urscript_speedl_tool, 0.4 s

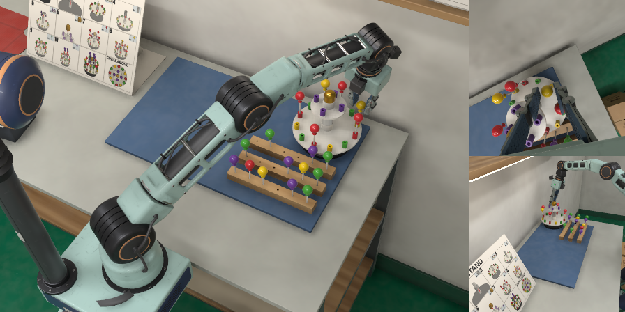R 261 1266 1159, 3 97 25, 76 14 -63, 32. Base. Camera 1421, -4 78 62, 100 6 0

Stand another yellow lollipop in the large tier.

speedl(in_tool([0.010, -0.003, -0.060, 0.00, 0.00, 0.00]), a=5)
rq_move(182)
set_base([0.000, 0.000, 0.000])
